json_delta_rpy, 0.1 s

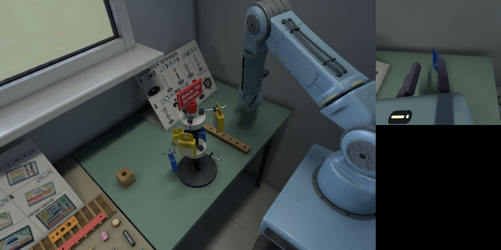R 510 -355 123, 25 -89 -39, -96 -27 0, 37. Base. Camera 126 475 738, 54 -49 -69, -73 -68 -8

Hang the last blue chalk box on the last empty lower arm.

{"arm": {"position": {"x": -0.4, "y": 1.1, "z": -13.0}}}
